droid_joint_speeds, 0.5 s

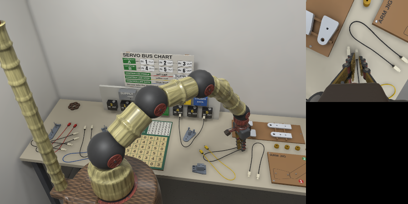R joints 39 59 27 56 -6 28 22, 613 -490 38, 10 -14 -98, -83 -56 0, 12. Torso joints 355. Base. Camera -543 -373 1264, 74 24 -63, 27 -96 -5

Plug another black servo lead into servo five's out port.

[-0.15, -0.18, 0.01, 0.14, 0.16, 0.02, -0.61, 1.00, 0.000, 0.000, 0.000, 0.000]
